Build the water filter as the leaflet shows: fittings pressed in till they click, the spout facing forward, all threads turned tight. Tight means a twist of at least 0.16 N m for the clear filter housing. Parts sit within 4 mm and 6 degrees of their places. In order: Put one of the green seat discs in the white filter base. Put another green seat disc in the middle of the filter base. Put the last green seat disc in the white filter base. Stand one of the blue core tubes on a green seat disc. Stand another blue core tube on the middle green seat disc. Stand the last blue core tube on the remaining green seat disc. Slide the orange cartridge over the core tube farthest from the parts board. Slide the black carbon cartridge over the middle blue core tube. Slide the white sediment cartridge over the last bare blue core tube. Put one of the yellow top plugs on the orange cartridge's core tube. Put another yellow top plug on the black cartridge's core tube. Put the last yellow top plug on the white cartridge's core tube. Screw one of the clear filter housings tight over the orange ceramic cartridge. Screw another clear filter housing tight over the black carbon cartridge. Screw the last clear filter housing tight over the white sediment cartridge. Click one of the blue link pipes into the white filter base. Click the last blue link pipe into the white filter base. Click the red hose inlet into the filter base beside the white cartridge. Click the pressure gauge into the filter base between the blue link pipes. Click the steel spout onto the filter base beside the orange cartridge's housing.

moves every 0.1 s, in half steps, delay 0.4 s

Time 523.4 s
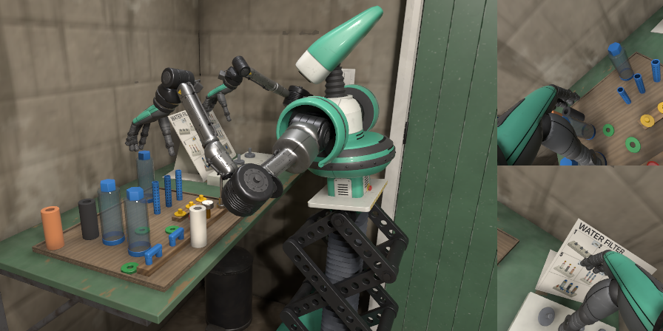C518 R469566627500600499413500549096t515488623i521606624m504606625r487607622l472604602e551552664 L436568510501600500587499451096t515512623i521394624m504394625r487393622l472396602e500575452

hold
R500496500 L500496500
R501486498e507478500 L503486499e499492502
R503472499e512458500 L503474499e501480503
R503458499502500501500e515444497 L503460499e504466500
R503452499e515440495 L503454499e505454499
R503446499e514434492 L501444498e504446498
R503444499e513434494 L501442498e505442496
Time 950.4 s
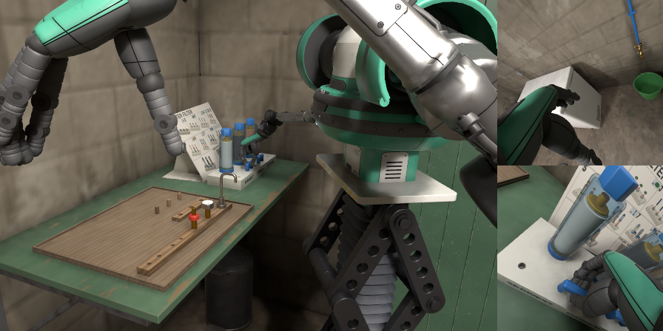C518 R498613638499600498409500541010t515532624i525557625m505558624r490543556l478542551e566547561 L470519332501600500599499511096t515512623i521394624m504394625r487393622l472396602e559523323

Ri500501500m500501500
R499496502t500499500i500502500m500502500
R500476500t500499499i500502499m500502499
R500450500t500501500i500500499m500500499
R500426500t500496499i500507500m500506500r500499502l500499501e532474509
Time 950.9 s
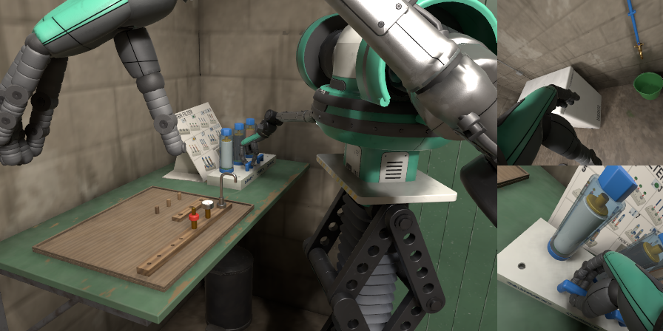C518 R498613638499600499409500541013t515530624i526558625m505559625r490543556l478542551e565547561 L470519332501600501599499511096t515512623i521394624m504394625r487393622l472396602e559523323

R501410498t500491500i500513501m500512501r500497503l500500503
R501398498t500488500i499515501m501515501r500498506l500499504
R499394497m501510501r500499504l501498506
R495400485i499505500r500500503
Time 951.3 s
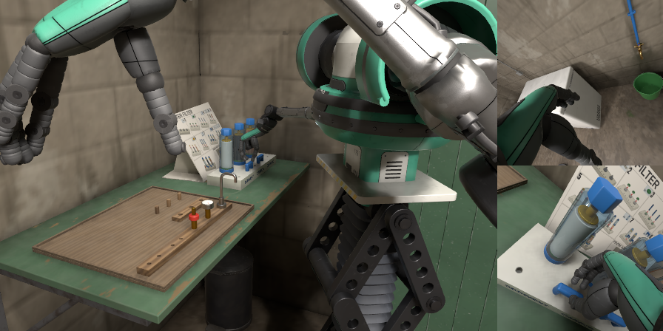C518 R498604638499600499409500541016t515529624i525560625m505561624r490542556l478542551e569545562 L470519332501600500599499511096t515512623i521394624m504394625r487393622l472396602e559523323

R490412466t500499500r500500502l500499502
R483434439500502500500r500500502l500500502
R475456416r500500502
R470482401497504501500r500500502
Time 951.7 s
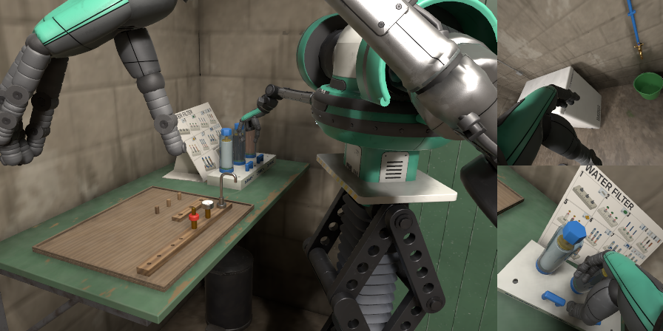C518 R498583636500600499409500541042t515518624i524575626m506575625r490540562l478540557e575539564 L470519332501600501599499511096t515512623i521394624m504394625r487393622l472396602e559523323

R468500396497504501500r500500502e532512477
R468512396r500500502l501499501
R468516396500502500500
R468516396500504500500
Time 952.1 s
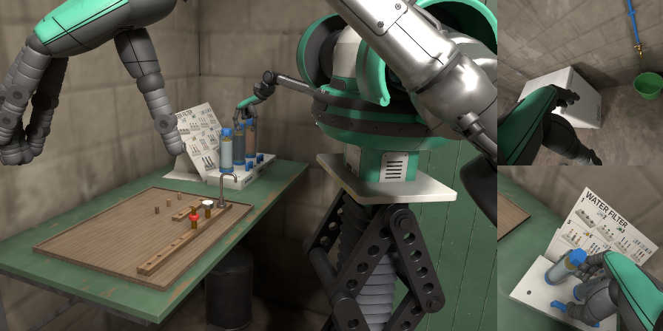C518 R493573619500600499409500542042t515518624i524576626m506575625r490540564l478540559e582540560 L470519332501600500599499511096t515512623i521394624m504394625r487393622l472396602e559523323

R468516396
R470516397497502501500e505510487
R470516397497502501500e501510491
R470516397500504500500e494512494
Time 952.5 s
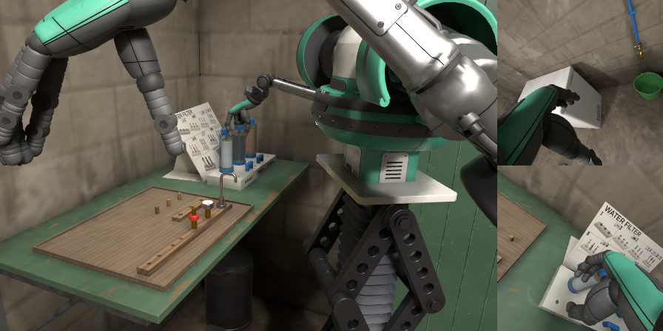C518 R487576597500600499411500545042t515518624i524576626m506575625r490540566l479539560e587543555 L470518332501600500599499511096t515512623i521394624m504394625r487393622l472396602e559523323

R467516397500504500500e486516496
R467516397e479516500
R467516397500502500500e473516503
R470520397500504500500e465518505
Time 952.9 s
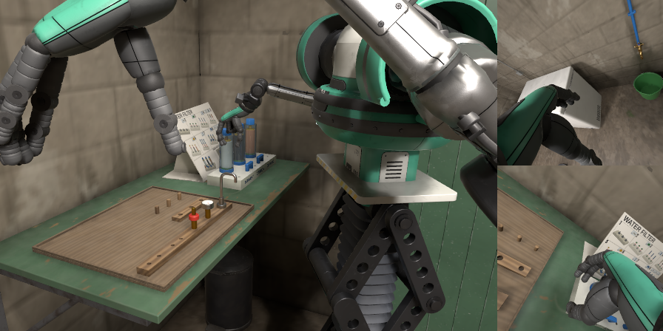C518 R482580576500600499412500547042t515518624i524576626m506575625r490540566l479539560e587546553 L470519332501600500599499511096t515512623i521394624m504394625r487393622l472396602e559523323

R470522397
R471528399500502500500
R470532401500504500500
R469538403
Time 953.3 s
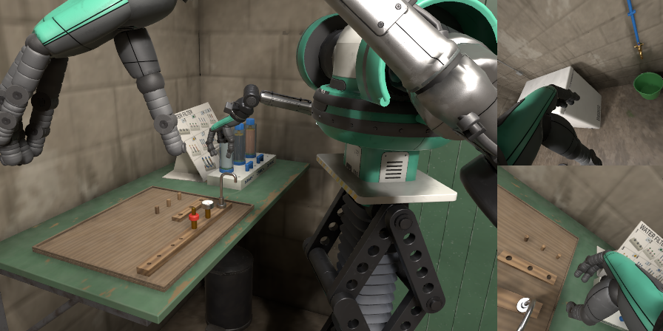C518 R476584554499600499413500549042t515518624i524576626m506575625r490540566l479539560e582549553 L470519332501600500599499511096t515512623i521394624m504394625r487393622l472396602e559523323

R471542404500502500500
R473542403500502500500e442538473
R473540403499504502500e443540462
R474540410
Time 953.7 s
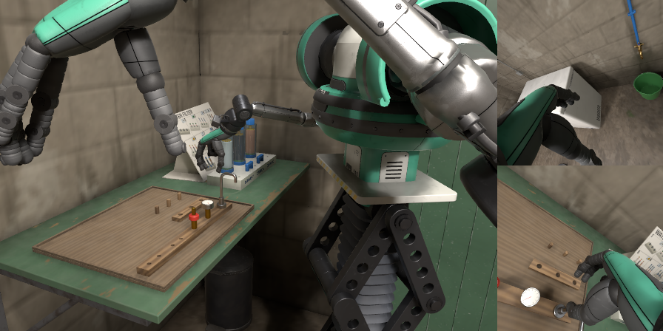C518 R470591534499600500415500552042t515518624i524576626m506575625r490540566l479539560e571555552 L470519332501600500599499511096t515512623i521394624m504394625r487393622l472396602e559523323

R477540424
R485536447
R491528467500502500500
R497516485
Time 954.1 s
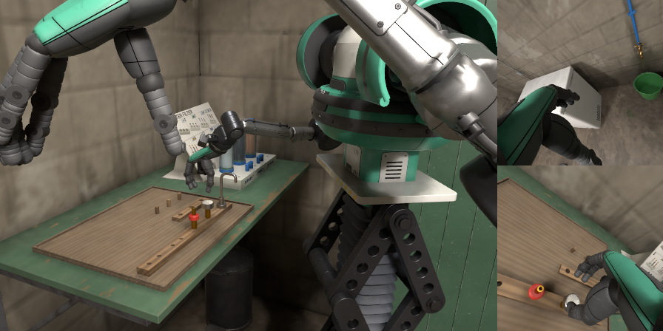C518 R464599516499600500416499555042t515518624i524576626m506575625r490540566l479539560e559564545 L470519332501600500599499511096t515512623i521394624m504394625r487393622l472396602e559523323

hold
hold
hold
R500512500
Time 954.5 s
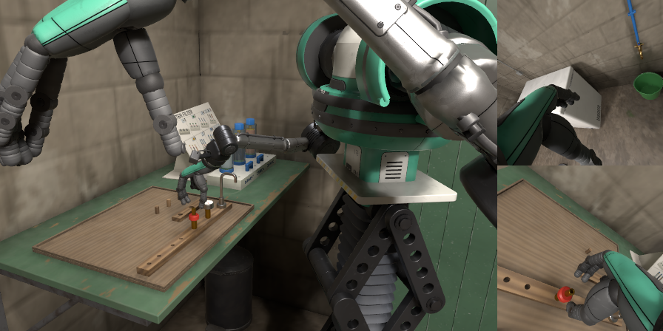C518 R462605508499600500417499556042t515518624i524576626m506575625r490540566l479539560e555568539 L470519332501600500599499511096t515512623i521394624m504394625r487393622l472396602e559523323

R500526500
R502534501
R502534501t500502500i499497500m501497500
R502528501t500504500i499494500m501495500
R500522500t500504500m500495500
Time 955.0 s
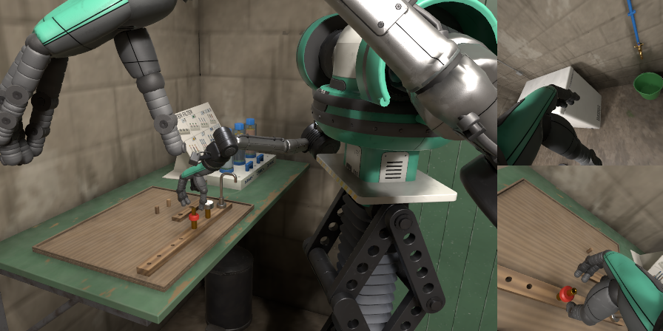C518 R462606508499600500417499555042t515518624i524576626m506575625r490540566l479539560e556568539 L470519332501600501599499511096t515512623i521394624m504394625r487393622l472396602e559523323

Rt500504500i500494500m500495500
Rt500503500i500494500m500495500
Rt500503500i500494500m500495500
Rt500503500i500494500m500495500
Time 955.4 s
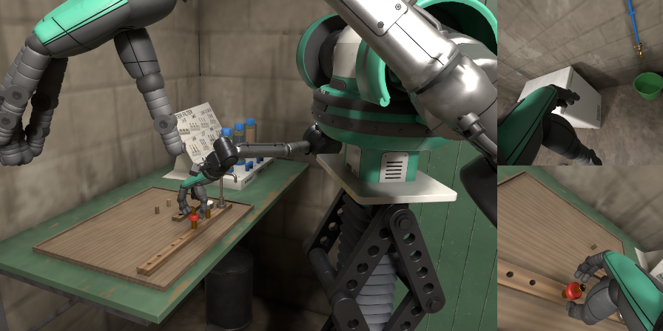C518 R462613508499600500417499556036t515520624i523572626m507572625r490540566l479539560e557568538 L470519332501600501599499511096t515512623i521394624m504394625r487393622l472396602e559523323

R502500501t500504500i500494500m500495500
Rt500499500i500499500m500495500
Rt500506499i500496499m500498499l500500499
Rt501516496i499492497m499494497r500500498l500500498
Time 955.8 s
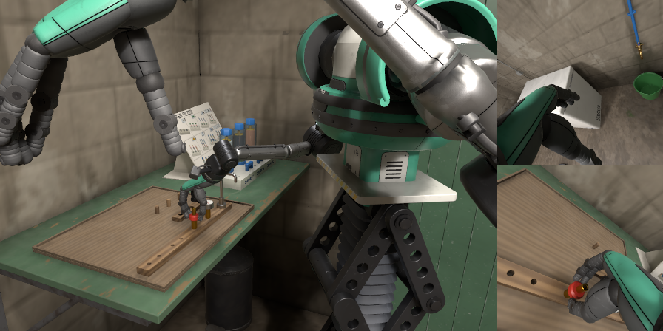C518 R462614508499600500417499556027t515524624i523565626m506566625r490540566l479539560e557568538 L470519332501600501599499511096t515512623i521394624m504394625r487393622l472396602e559523323

R500498500t501520495i499491497m499493496r500500497l501500497
R500482500
R500460504t501519495i498490497m500491497r500500497l501501497
R499440525500506500500r500500497e494490518
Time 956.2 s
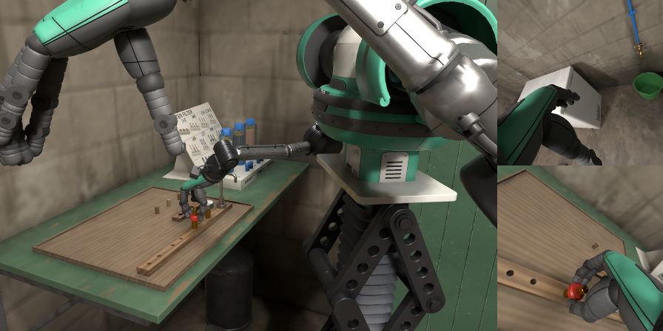C518 R462614508499600500417499556025t515523624i524563626m507563626r490540566l479539559e557568538 L470519332501600501599499511096t515512623i521394624m504394625r487393622l472396602e559523323

R499430548500514500500t502519495l500500498e495486525
R500426572498522499500t502522493i498488496m500489495r500500497l500500498
R501434586498528499500t502525493i498487496m500488495l500500498
R501456600500532500500t502525492r499500497l500501498
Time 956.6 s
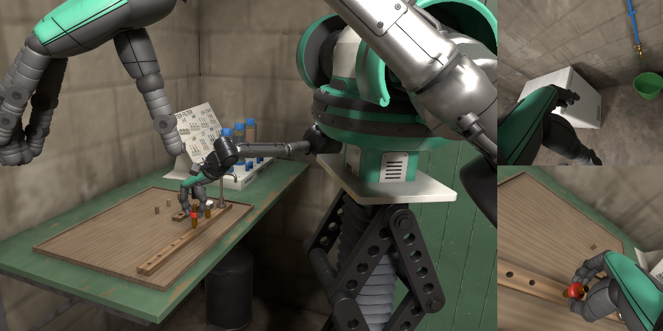C518 R462609509499600500417499556022t515526624i524562626m506563625r491540562l479539556e557567539 L470519332501600501599499511096t515512623i521394624m504394625r487393622l472396602e559523323

R505482610503534499500r499501498l500501498
R508500616501536498500i497487495
R511506615500536500500e515490511
R517510614502536501500r500501499l500501499e515490511
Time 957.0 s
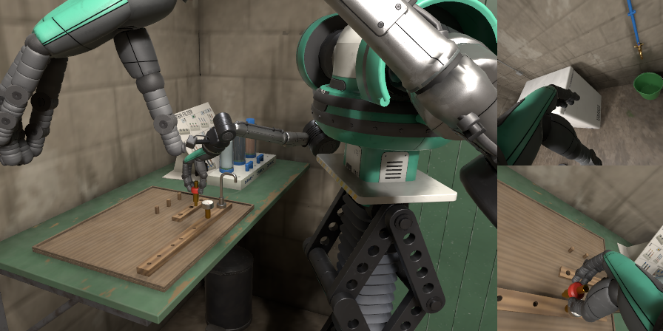C518 R462595524498600499427499569022t515526624i524562626m506563625r491540559l479540553e557565544 L470519332501600501599499511096t515512623i521394624m504394625r487393622l472396602e559523323

R521512614503536499500e512494507
R525512612503536499500e510496503
R529512609503538499500r500502499e507496504
R536510609502538501500
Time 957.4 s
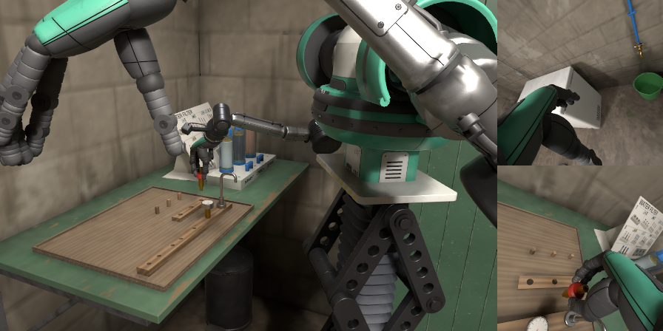C518 R464595547498600499447500585022t515526624i524562626m507563625r490541557l479541552e561563546 L470519332501600501599499511096t515512623i521394624m504394625r487393622l472396602e559523323

R541510608500536500500
R545508605501536498500
R548504604501536498500
R552502605503536499500e500492512
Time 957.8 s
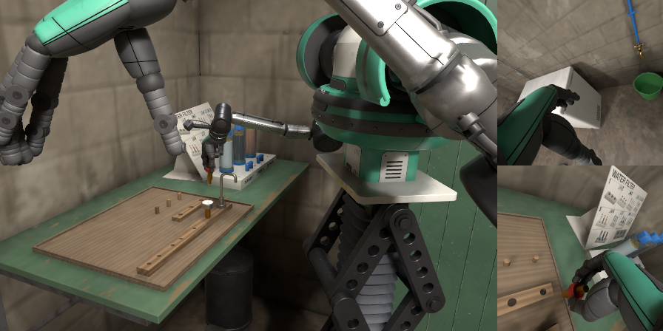C518 R468596568498600501468499595022t515526624i524562626m507563625r490542556l478541551e562562546 L470518332501600501599499511096t515512623i521394624m504394625r487393622l472396602e559523323

R554502601503536499500e501490514
R553508591503534499500e497492512
R546516580500528500500
R534522557500520500500
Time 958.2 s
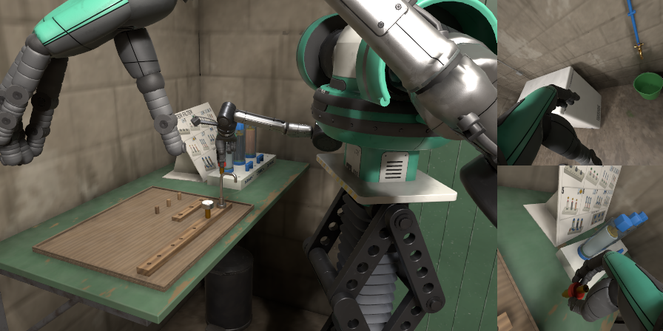C518 R478598593498600501497499600022t515526624i524562626m507563625r490543556l478542551e563562547 L470519332501600501599499511096t515512623i521394624m504394625r487393622l472396602e559523323

R521524535503512499500
R510516515503506499500
hold
hold
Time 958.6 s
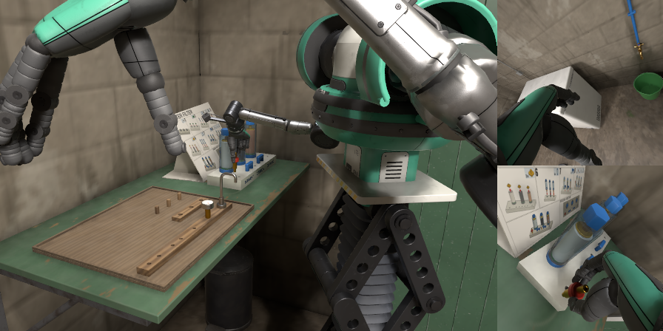C518 R488600612498600501519500598022t515526624i524562626m507563625r490543556l478542551e562560549 L470519332501600501599499511096t515512623i521394624m504394625r487393622l472396602e559523323

hold
hold
R499500502
R499504502497500498500
